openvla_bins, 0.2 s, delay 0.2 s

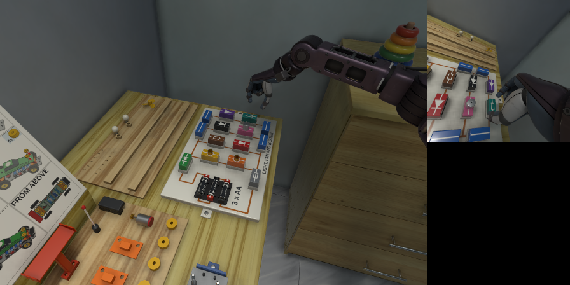R 125 -117 768, -11 79 60, -70 -49 52, 20, tips 12 17 105, 12 62 105, 6 37 62, -8 34 55, -18 33 50. Base. Camera 568, 2 -72 -70

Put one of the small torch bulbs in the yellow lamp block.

128 128 128 128 128 128 63 128 128 128 128 128 128 128 128 128 128 128 128 128 128 128 126 116 137
